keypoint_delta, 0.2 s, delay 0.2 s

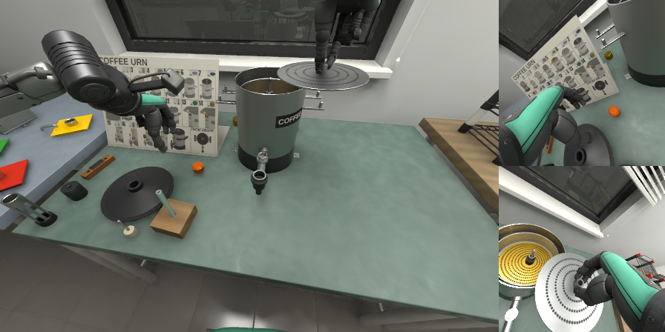R 137 109 374, 2 100 1, 55 -2 84, 10, tips 15 33 124, 25 58 126, 6 60 125, -10 43 56, -22 42 50. L -207 267 352, -2 100 3, 9 3 -100, 54, tips 15 -12 124, 24 -81 125, 6 -81 125, -10 -40 66, -21 -39 60. Base. Head 2 30. Camera 1169, -1 72 69, 100 1 0

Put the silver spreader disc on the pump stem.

R436506575507500509490500495t502515495i498492497m500493497r500500500l501500500 L500500500501500496500500505t500500500i500500500m500500500r500500500l500500500 B500500500
